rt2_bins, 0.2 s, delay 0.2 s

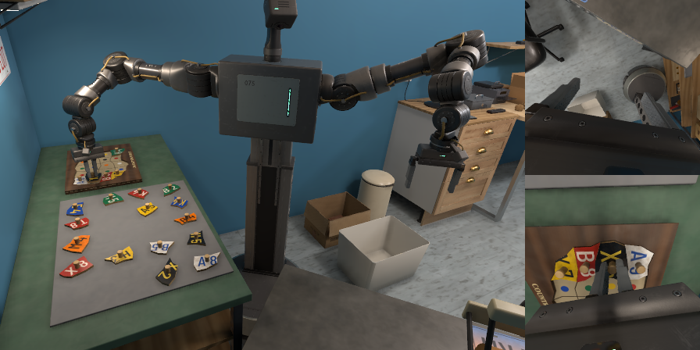R 173 -709 45, 0 0 -100, 73 -69 0, 15. L 360 522 257, 0 0 -100, 0 -100 0, 110. Base. Camera 1286 155 718, -88 -12 -46, -16 99 4

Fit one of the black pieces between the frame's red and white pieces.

0 128 128 126 128 128 128 233 128 128 128 128 128 128 0 128 128 128
